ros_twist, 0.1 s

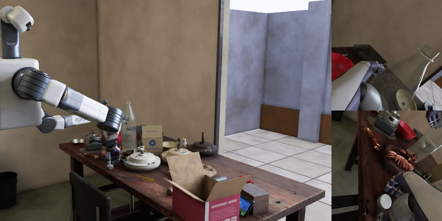R 549 116 15, 0 0 -100, 58 82 0, 48, tips 15 15 125, 21 78 125, 4 78 125, -12 79 122, -27 81 109. L 802 337 197, 77 -54 -33, -57 -82 0, 96, tips 15 24 116, 21 -111 120, 4 -113 121, -13 -112 118, -28 -109 99. Base. Camera -318 -1505 661, 60 78 -18, 79 -61 1

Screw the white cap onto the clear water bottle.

right_twist: {linear: {x: 0.000, y: 0.000, z: 0.000}, angular: {x: 0.02, y: 0.00, z: 0.06}}
right_gripper: {position: 0.024}
right_thumb: {thumb_x: 0.000, thumb_y: 0.000, thumb_z: 0.000}
right_index: {index_x: 0.000, index_y: 0.000, index_z: 0.000}
right_middle: {middle_x: 0.000, middle_y: 0.000, middle_z: 0.000}
right_ring: {ring_x: 0.000, ring_y: 0.000, ring_z: 0.000}
right_little: {little_x: 0.000, little_y: 0.000, little_z: 0.000}
left_twist: {linear: {x: 0.000, y: 0.000, z: 0.000}, angular: {x: 0.00, y: 0.00, z: 0.00}}
left_gripper: {position: 0.096}
left_thumb: {thumb_x: 0.000, thumb_y: 0.000, thumb_z: 0.000}
left_index: {index_x: 0.000, index_y: 0.014, index_z: 0.010}
left_middle: {middle_x: 0.000, middle_y: 0.038, middle_z: 0.022}
left_ring: {ring_x: 0.000, ring_y: 0.024, ring_z: 0.022}
left_little: {little_x: 0.000, little_y: 0.066, little_z: 0.038}
cmd_vel: {linear: {x: 0.000, y: 0.000}, angular: {z: 0.00}}
